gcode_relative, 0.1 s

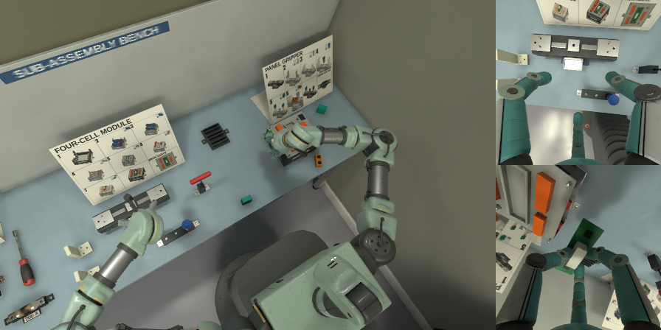R 537 -257 204, 41 -3 -91, 0 100 -3, 20, tips 0 -18 147, 15 10 147, -15 11 147. L 493 315 236, 39 9 -92, 54 -83 15, 92, tips 0 54 147, 46 -27 147, -46 -27 147. Base. Camera 180 207 1218, 29 -29 -91, -52 -85 10

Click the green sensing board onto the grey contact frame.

T1 G91 G1 X4.8 Y-26.6 Z0.0 A0.1 B5.2 C-0.2 S5.9
T2 G91 G1 X-0.3 Y-0.4 Z0.3 A0.0 B0.0 C0.0 S92.6
